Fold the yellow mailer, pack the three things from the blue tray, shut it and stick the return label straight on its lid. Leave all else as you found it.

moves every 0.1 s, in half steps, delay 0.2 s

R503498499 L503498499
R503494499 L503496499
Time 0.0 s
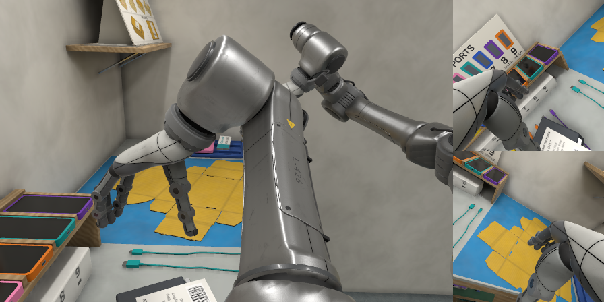C520 R529560442500600500403500523104t509490633i525612635m507613635r489613631e595546503 L476562352500600500597500477104t509510633i525388635m507387635r489387631e520552268

R501486498e496490498 L503486499e499490502
R501476498e498478499 L501474498e499478502
R504464497e496468498 L501462498e498468504
R504454497e496462498 L503454499e498462504
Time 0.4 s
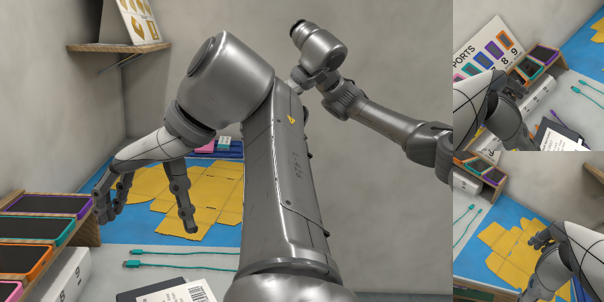C520 R529558442500600500403500523104t509490633i525612635m507613635r489613631e595545503 L476560352500600500597500477104t509510633i525388635m507387635r489387631e520551268

R503450499e495460497 L503452499e498460504
R503452499e496460498 L503454499e498460504
R501460498e498464499 L503460499e496462503
R501462498e498464499 L501460498e499464502
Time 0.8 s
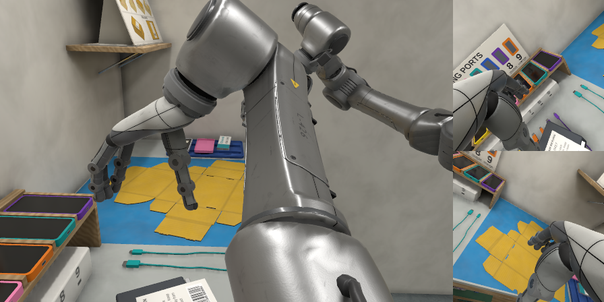C520 R529548442500600500403500523104t509490633i525612635m507613635r489613631e595537503 L476551352500600500597500477104t509510633i525388635m507387635r489387631e520542268

R503462499e496468498 L501462498e499466502
R503462499e496468498 L504462497e499468502
R503466499e497470501 L504466497e499470502
R503460499e498464499 L503460499e498464504
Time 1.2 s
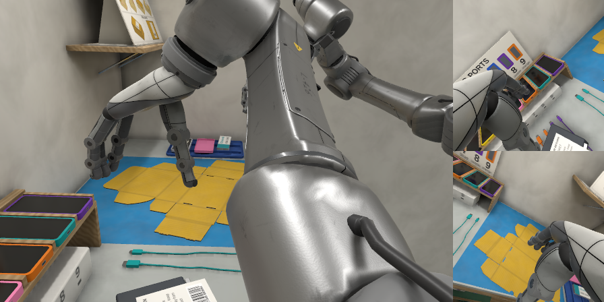C520 R529540442500600500403500523104t509490633i525612635m507613635r489613631e595528503 L476542352500600500597500477104t509510633i525388635m507387635r489387631e520534269

R503462499e496464498 L503462499e498464504
R504460497e496464498 L503460499e499464502
R502462496e496466498 L501462498e499466502
R501464498e496468498 L501464498e498470504
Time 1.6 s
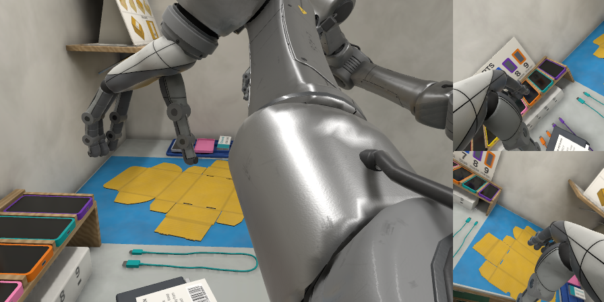C520 R529532443500600500403500523104t509490633i525612635m507613635r489613631e595520503 L476534352500600500597500477104t509510633i525388635m507387635r489387631e520526268

R503466499e497470501 L503466499e499470502
R503460499e497464501 L503460499e499464502
R503454499e496458498 L504454497e499458502
R504456497e496460498 L504456497e499460502
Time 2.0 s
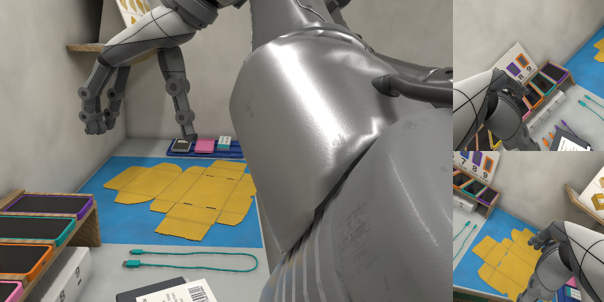C520 R529524443500600500403500523104t509490633i525612635m507613635r489613631e595513503 L476527352500600500597500477104t509510633i525388635m507387635r489387631e520518269

R504462497e498464499 L503462499e499464502
R501470498e497470501 L501470498e499470502
R501480498e499478502 L501480498e500480500
L503492499
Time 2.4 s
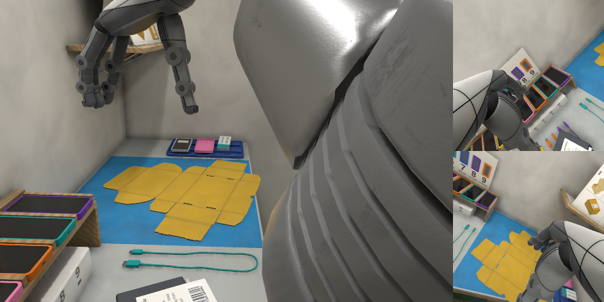C520 R529516442500600500403500523104t509490633i525612635m507613635r489613631e595504503 L476518352500600500597500477104t509510633i525388635m507387635r489387631e520509268

hold
hold
hold
R503496499
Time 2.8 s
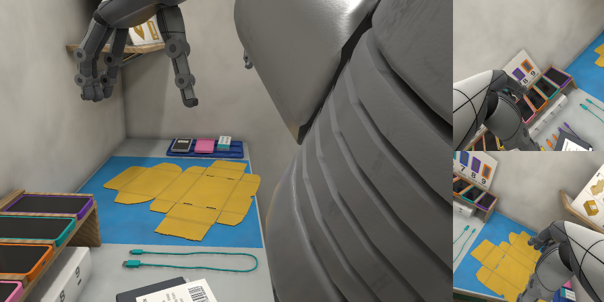C520 R529514442500600500403500523104t509490633i525612635m507613635r489613631e595501503 L476517352500600500597500477104t509510633i525388635m507387635r489387631e520507268

B500499501
B499493503
B499482507
B498470512
B498460517
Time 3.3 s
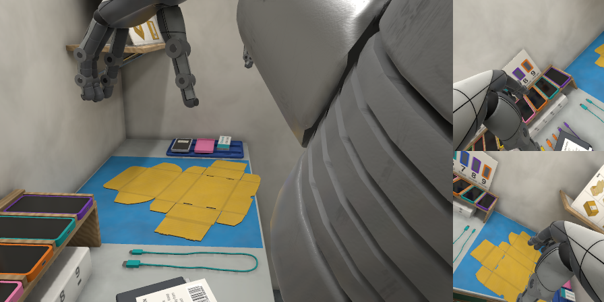C520 R529514443500600500403500523104t509490633i525612635m507613635r489613631e595500504 L476517352500600500597500477104t509510633i525388635m507387635r489387631e521506269

B498452520
B497445523
B497439526
B497436527
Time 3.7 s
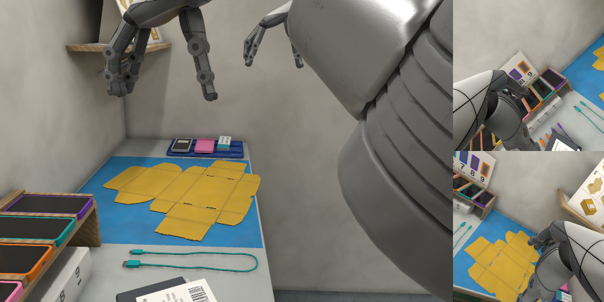C520 R530514455500600500402500518104t509490633i525612635m507613635r489613631e593500518 L482516362500600500598500482104t509510633i525388635m507387635r489387631e529506279

B497435527
B497436527
B497438526
B497443524
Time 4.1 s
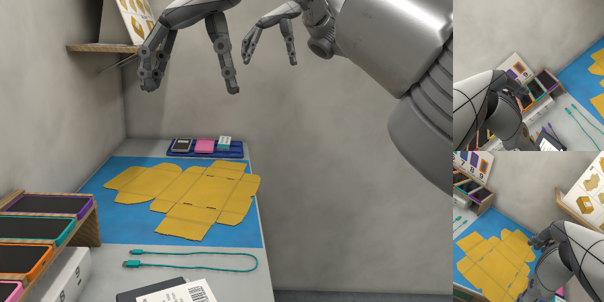C520 R529514472500600500400500509104t509490633i525612635m507613635r489613631e587500539 L489516375500600500600500491104t509510633i525388635m507387635r489387631e543506296

B498451521
B498459517
B498469513
B498480509
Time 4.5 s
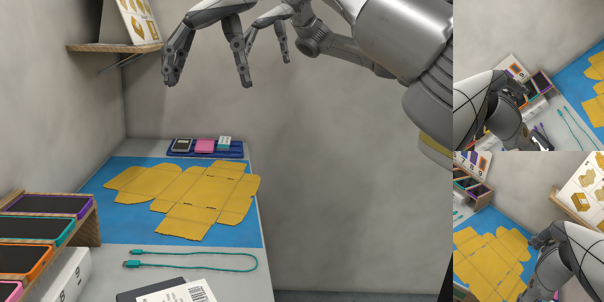C520 R528514488500600500400500502104t509490633i525612635m507613635r489613631e580500558 L495516388500600500600500498104t509510633i525388635m507387635r489387631e554506313

B499491504
hold
hold
hold
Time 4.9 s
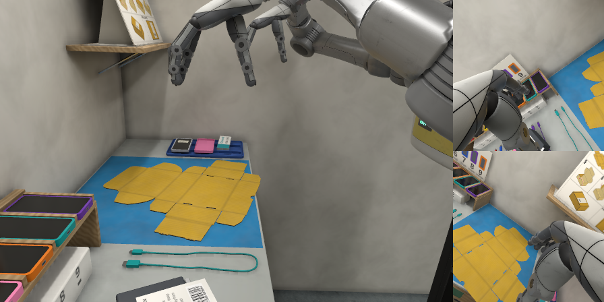C520 R527514492500600500400500500104t509490633i525612635m507613635r489613631e577500565 L496516391500600500600500500104t509510633i525388635m507387635r489387631e559507319

hold
hold
hold
hold
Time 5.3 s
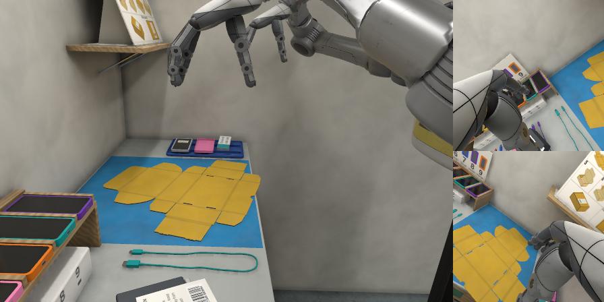C520 R527514491500600500400500500104t509490633i525612635m507613635r489613631e577500566 L496517391500600500600500500104t509510633i525388635m507387635r489387631e558506319

hold
Rt500499500i500502500
Rt499493498i500510496m500505498r500502499
Rt498483492i500521488m500510493r500509495
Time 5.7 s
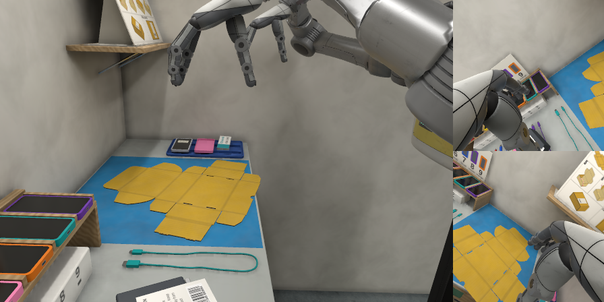C520 R527514491500600500400500500104t509490633i525612635m507613635r489613631e577500566 L496517391500600500600500500104t509510633i525388635m507387635r489387631e558506319

Rt497476485i500523483m500524483r500518488
Rt498479486i500519483m500524482r500524482
Ri500511487m500515487r500517486
Rt500495495i500506492m500507492
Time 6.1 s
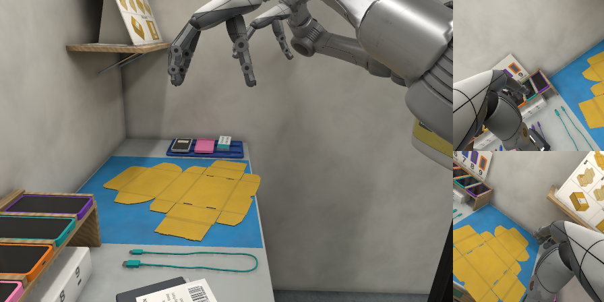C520 R527514491500600500400500500104t506469622i525634623m507631623r489627623e577500566 L496517391500600500600500500104t509510633i525388635m507387635r489387631e558506319

Rt500498497m500503496r500506494
Rr500504496
L502500501500502500500
L494508511503508499500
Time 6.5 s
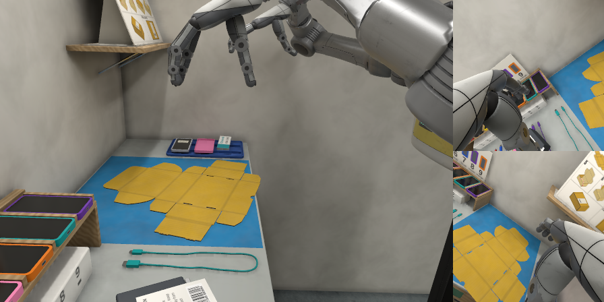C520 R527514491500600500400500500104t506461615i525642612m507642612r488642610e577500566 L496517391500600500600500500104t509510633i525388635m507387635r489387631e558506319

L480522530505520498500
L462540552508534497500e475542535
L448558574512546499500e469564547
L435574590517556502500e470584554
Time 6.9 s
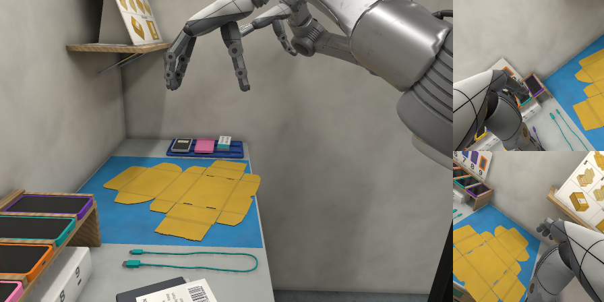C520 R527514491500600500400500500104t506461615i525642612m507642612r488643608e577500566 L493520395502600502599499489104t509510633i525388635m506387635r489387631e557509321

L428586600521562511500e472592562
L426600604526560520500e478604568
L427606602528554528500e486610574
L431612595528546533500e498614578
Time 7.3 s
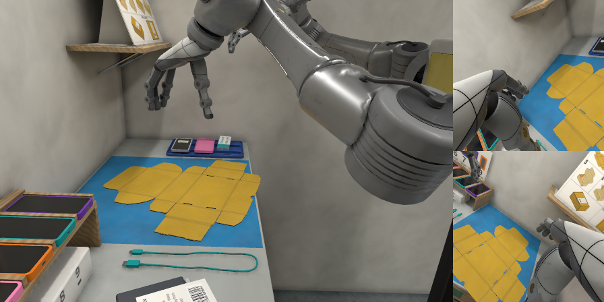C520 R527514491500600500400500500104t506461615i525642612m507642612r488643608e577501565 L478537416502599514586505449104t509510633i525388635m506387635r489387631e551524332

L438614585526534536500e505610577
L447608572521524538500e512596572
L459600558517514536500e517582563
L472578542512506529500e516562551
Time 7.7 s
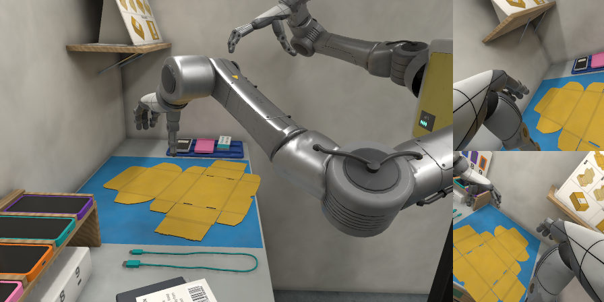C520 R527514491500600500400500500104t506461615i525642612m507642612r488643608e577500566 L462561437488594533561533428104t509510633i525388635m506387635r489387631e549546348

L484556526507502522500e512544538
L494530512504502513500e508526524
L498510504e504510513
L501502498e499500506
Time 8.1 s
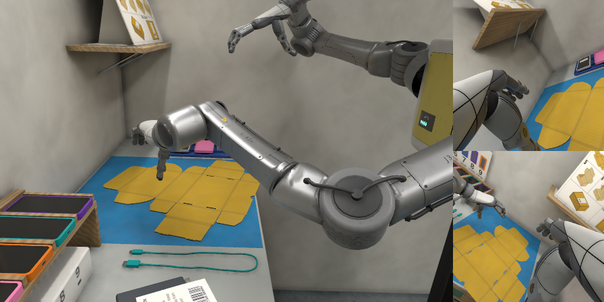C520 R527514491500600500400500500104t506461615i525642612m507642612r488643608e577500566 L456576446473587541550549428104t509510633i525388635m506387635r489387631e552560358

hold
hold
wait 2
L506494497
hold
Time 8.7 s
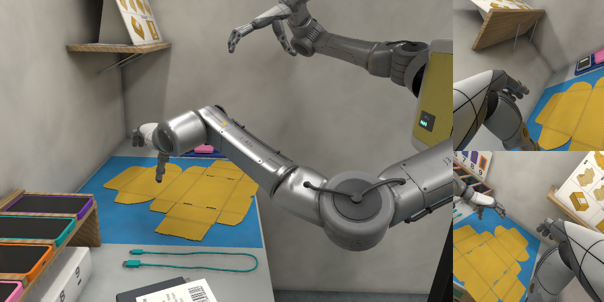C520 R527514491500600500400500500104t506461615i525642612m507642612r488643608e577500566 L455577446472587541549550428104t509510633i525388635m506387635r489387631e553561359

hold
hold
hold
R504500493496500498500
R504506479487500495500
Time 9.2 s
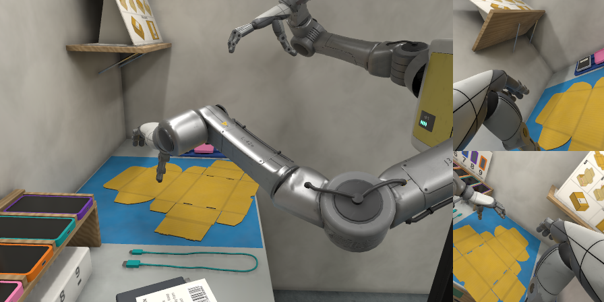C520 R527514491500600500400500500104t506461615i525642612m507642612r488643608e577500566 L456576446472587541549550428104t509510633i525388635m506387635r489387631e553561359

R505512460475500492500e493516496
R509516444464502486500e489524494
R513516428451504477500e487538495
R516512413437508470500e488546496
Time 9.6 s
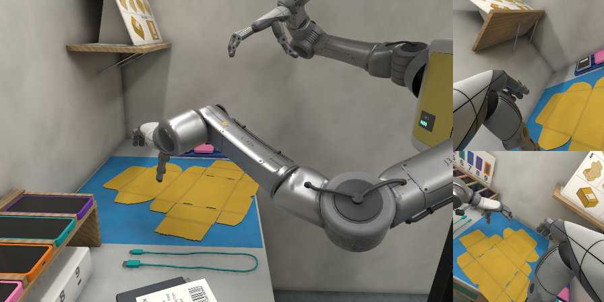C520 R528516485505599487400505500104t506461615i525642612m507642612r488643608e577502565 L456576446472587541549550428104t509510633i525388635m506387635r489387631e553561359

R518500405425512459500e490556497
R517484403413518446500e489566494
R508464407404528432500e492574494
R490444423398534418500e497580494
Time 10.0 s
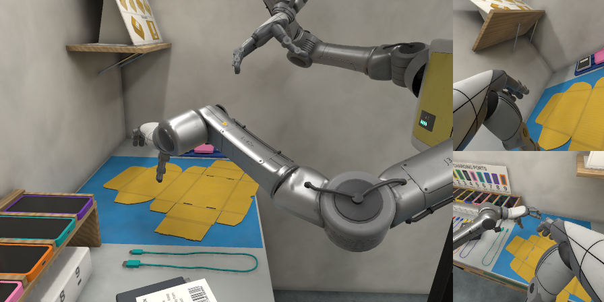C520 R532517464526577441405531498104t506461615i525642612m507642612r488643608e574511564 L456576446472587541549550428104t509510633i525388635m506387635r489387631e553561359

R464428448393540402500e500590491
R429422481388544386500e506598489
R389434523386548373500e514602489
R350468567385550361500e521608486
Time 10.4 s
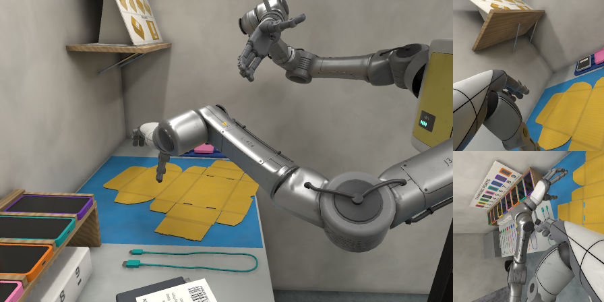C520 R527501449528494404440577478104t506461615i525642612m507643612r488643608e573526563 L456576446472587541549550428104t509510633i525388635m506387635r489387631e553561359

R322520608382548351500e529614483
R310584640377548346500e534610482
R326626662378546353500e540602480
R370612667380544379500e536588478
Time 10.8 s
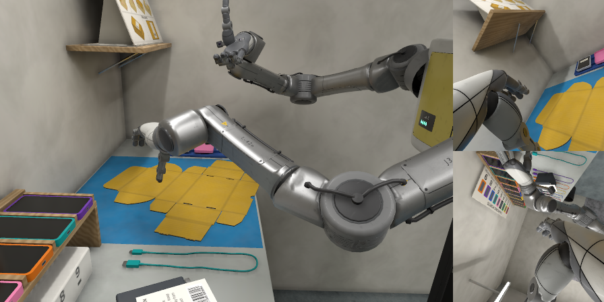C520 R490496468449433446505560420104t506461615i525642612m507643612r488643608e577547561 L456576446472587541549550428104t509510633i525388635m506387635r489387631e553561359

R418572662389542406500
R455562643402536420500
R476574620412530427500e520550479
R494592594420522429500e518552473
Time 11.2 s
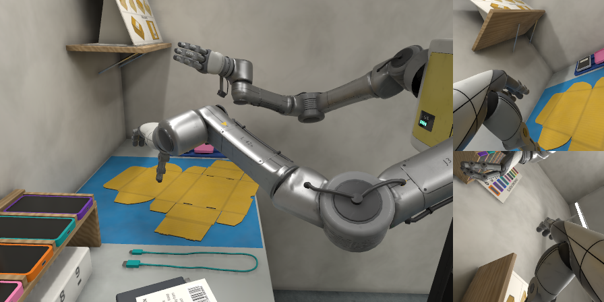C520 R462518506402484509495474404104t506461615i525642612m507643612r488643608e585563558 L456576446472587541549550428104t509510633i525388635m506387635r489387631e553561359

R511604562428514431500e517546475
R524606537436510433500e517538480
R534608518441504436500e516534481
R539610502448500439500e515530483
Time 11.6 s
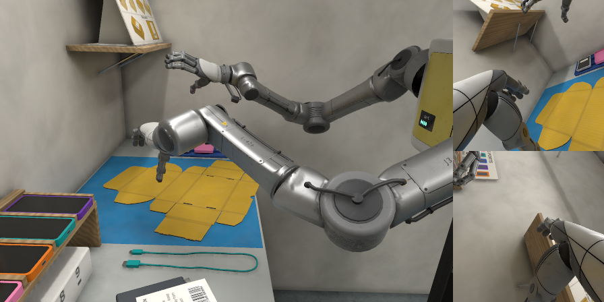C520 R461542524411543514459437434104t506461615i525642612m507643612r488643608e591572555 L456576446472587541549550428104t509510633i525388635m506387635r489387631e553561359

R542604493455500443500e514524487
R542590488463500449500e510518489
R539570486472498458500e508512493
R530546486482498470500e503506495
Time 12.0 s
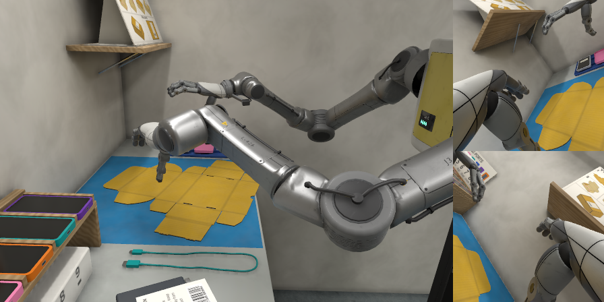C520 R471567524439578491431441458104t506461615i525642612m507643612r488643608e595579552 L456576446472587541549550428104t509510633i525388635m506387635r489387631e553561359

R520526492490498481500e499504497
R511510497e496500498
R504500497499500497500
hold
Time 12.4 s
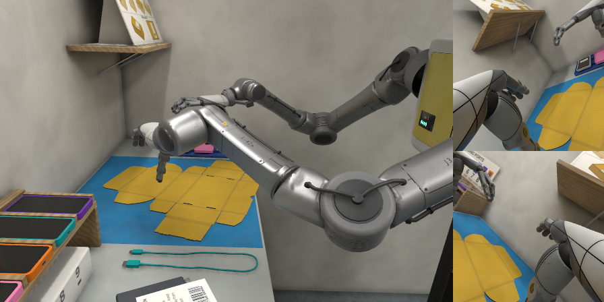C520 R477577522455587479421450464104t506461615i525642612m507643612r488643608e598582551 L456576446472587541549550428104t509510633i525388635m506387635r489387631e553561359

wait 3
R504496497
R504494497
R504494497
hold
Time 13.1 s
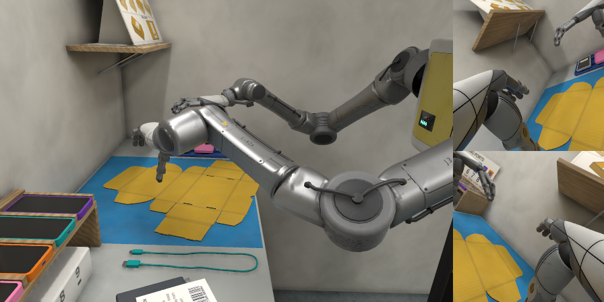C520 R477577522455587479421451464104t506461615i525642612m507643612r488643608e598582551 L456576446472587541549550428104t509510633i525388635m506387635r489387631e553561359

hold
R504516500t500501500i500499501m500500501r500499501 L503516499t500499500i500501500m500501500r500501500
R506534501t500504503i500496504m500496504r500496504 L504534502t501496501i500504501m500504500r500504500
R506542501499500502500t501507506i500493507m500492507r500492507 L504542502t501493500i500507500m500508500r500507500
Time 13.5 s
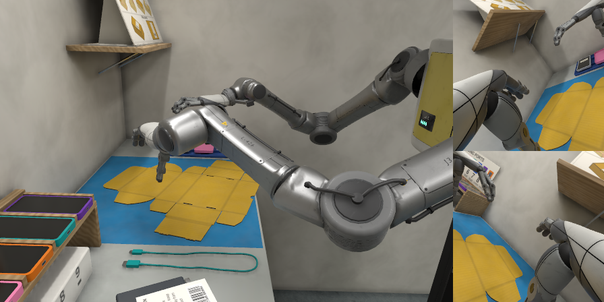C520 R477576521455587479421451464104t506461615i525642612m507643612r488643608e598582552 L456576446472587541549550428104t509510633i525388635m506387635r489387631e553561359

R504542500t501509509i500490509m500490509r500490509 L504542502t501491500i500509500m500510500r500510500
R504542500t501512508i500489509m500490509r500490509 L504542502t502490500i500510500m500510500r500510500
R504540497t501511505i500489509m500489509r500490509 L504542500t502490500i500510500m500510500r500510500
R504542497502502501500t501510504i500489508m500489508r500489508 L504542500t501495500i500505500m500505500r500505500
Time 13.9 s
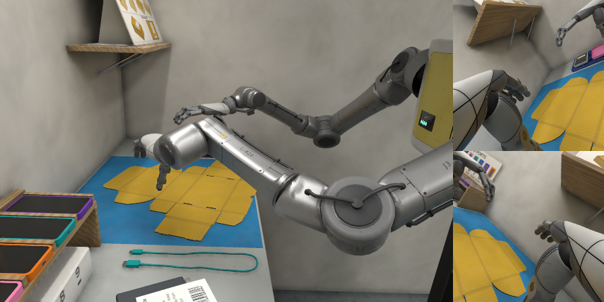C520 R478585522455587479421450465104t506469622i525635619m507635619r489635615e601585550 L456585446472587541549550428090t510502634i525396635m506395635r489395631e555564360

R503544499i500489508m500489508r500489507 L504542497t501495500i500504500m500505500r500505500
R503544499t500503501i500489507m500489507r500489507 L503544499i500501500m500501500r500504500
R504542497t500501500i500489506m500489505r500489505 L503544499t500488500i500506500m500503500
R503536499t500503501i500489503m500489502r500489503 L504536497t500498500i500502500
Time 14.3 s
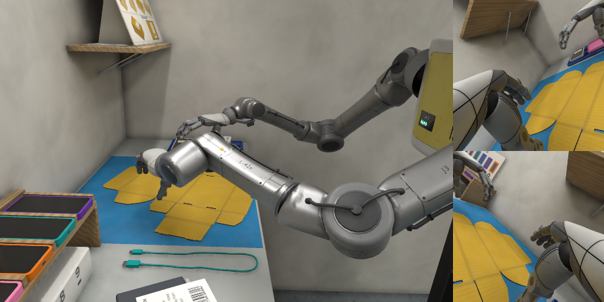C520 R478595522454587480421450465104t508482629i525621630m507621630r489622626e604588548 L456595447472587541549550428073t511493634i525405636m506404635r489404631e556568362

R503528499t501506504i500489501m500489501r500489501 L504526497t500494500i500504500m500503500
R502520496t501508504i500491499m500490500r500490500 L504520497t499504500i500499500m500501500
R502516496t501510503i500494499m500490501r500490500 L504518497
R502520496t502512502i500495499m500490500r500490500 L503514499
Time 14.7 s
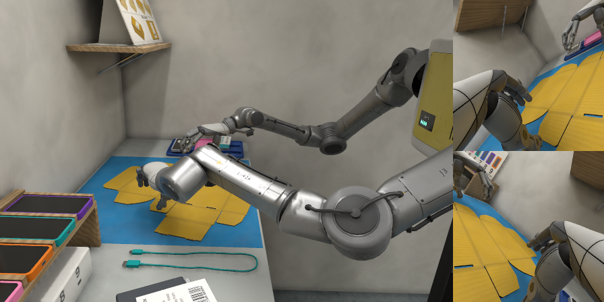C520 R478603522454587480421450465104t508485631i525606637m506607635r489607631e606590547 L456603447472587541549550428063t512487634i525409636m506407635r489407631e557570364

R500522496t502513501i500495500m500495500r500495500 L500508500
Rt502513501i500495500m500495500r500495500 L498504499
Rt502514501i500495500
R497514494r500498500
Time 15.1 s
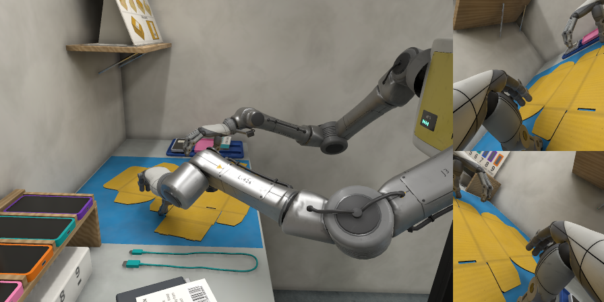C520 R479604523456588482420452464088t509492633i524597635m506595635r489595631e606590547 L457606447472587541549550428066t512490634i525408636m506408635r489407631e558570366

Rt501507501
R501496498i500498500 L504494497t500502500
R502468496t500507500i500496500m500498499 L504466497
R500436496t500501500i501500500m500500499 L504436497
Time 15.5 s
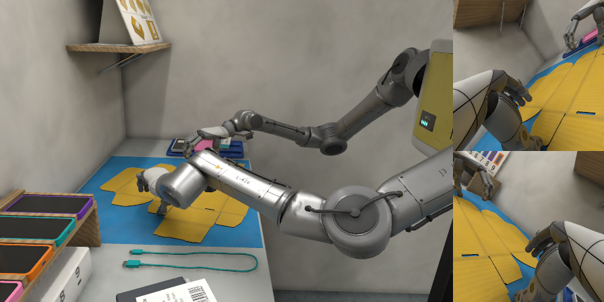C520 R478606522455587481420451465069t511507634i524592635m506592636r489593631e606591546 L456606447472587541549549428065t512489634i525408636m506408635r489407631e558570365

R496440491499498502500m500501500 L503442490501498503500
R490472484499496502500i500502500 L500474482501496503500
R491520486500496500500e487504486 L499520484
R497552494500498500500 L501552494
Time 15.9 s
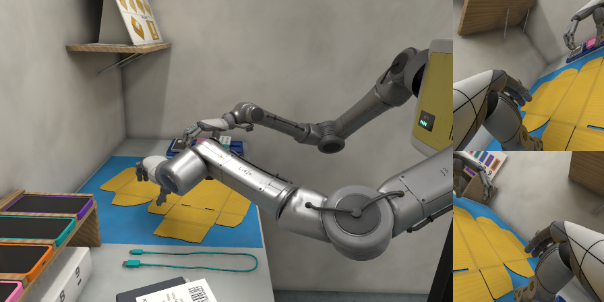C520 R477597522454587480421450465065t512511634i525591635m506592635r489593631e604589548 L456597446472587541549550429066t512490634i525408636m506408635r489407631e557569362

R500550500 L503550499
R503528499 L504528500
R505510498 L505510498
hold
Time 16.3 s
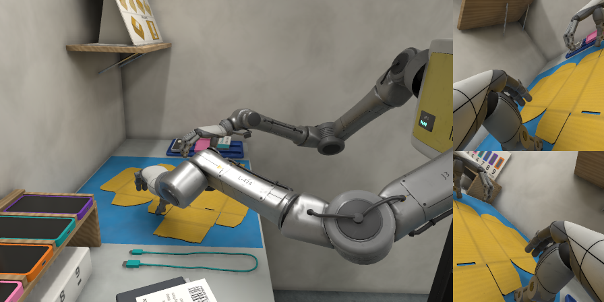C520 R476605520455587479422450463066t512510634i525592635m506593635r489593631e603590546 L455605444471587541550550429066t512491634i525408636m506408635r489407631e558571363

R501500498
Rt500498500
R501500498
R503498495 L512498502t500503500
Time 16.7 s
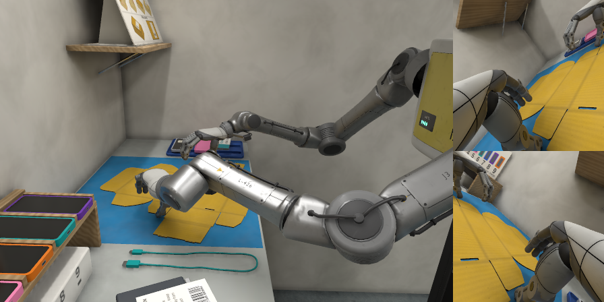C520 R476606520455587479422450463065t512511634i525592635m506593635r489593631e604591545 L456606444471587541550550429065t512489634i525408636m506408635r489407631e558571364

R507498490 L524498501500502500500
R515498485500496500500t500497500 L540498496500504500500
R522498484500494500500 L555498490500506500500t499503500
R530498486500492500500 L566498487501508498500
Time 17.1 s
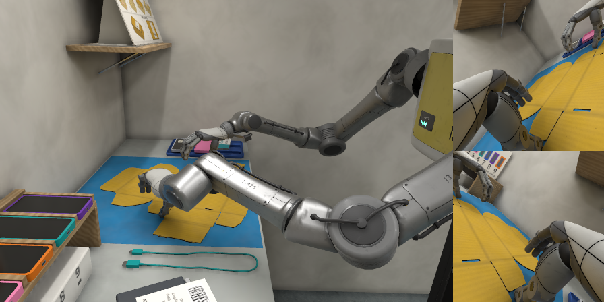C520 R477606519455587479422450463065t512511634i525592635m506593635r489593631e604591545 L459606445471587541549550428065t512489634i525408636m506408635r489407631e560573362

R537498485499490502500 L571498485503510499500
R541498485499488502500 L575500482502510501500
R544498485500488500500 L577500482500512500500
R542498484500486500500 L578500484501512498500
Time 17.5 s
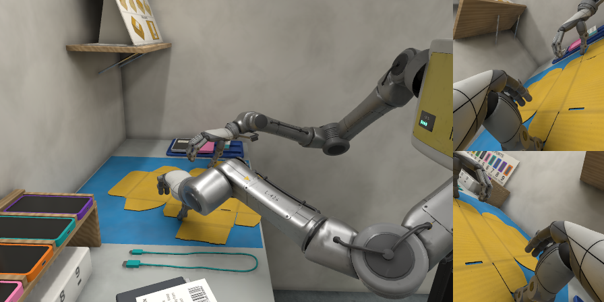C520 R483606516456586476425449458066t512510634i525592635m506593635r489593631e608591548 L472606442473586543545550426067t512491634i525408636m506408635r489407631e567579353

R542500484500486500500 L575500485501510498500
R540500485498488499500t500499499 L568500486501510498500t500501500
R534498486498490499500 L560500488501510498500
R526498489500492500500e509498505 L546500490
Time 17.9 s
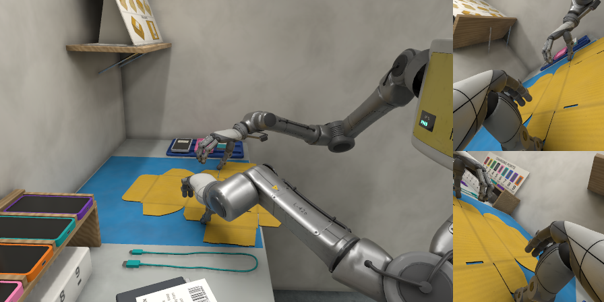C520 R492606513458586472429450451066t512510634i525592635m506593635r489593631e615590552 L488606439476586544539550423067t512491634i525408636m506408635r489407631e576584343

R518498491500494500500t500499500e504500502 L533500492501504498500t500500501
R510498494e499498502 L519500494501504498500
Rt500500501e496498500 Lt500501500
hold
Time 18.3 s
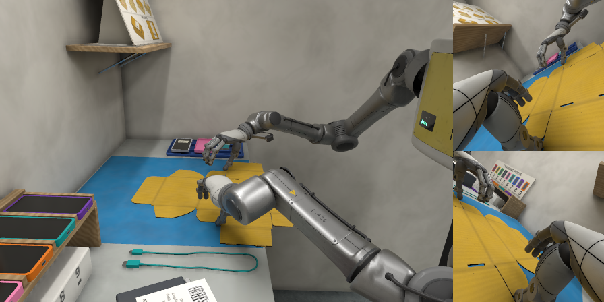C520 R497606511460586470432450447067t512509633i525592635m506593635r489593631e618589554 L497606437479586545536550422066t512490634i525408636m506408635r489407631e581586338

hold
R498494504499494502500 L503478504495496497500
R496490512496490503500 L507460513488492492500
R494488515496490503500t500501500 L530470543481486488500
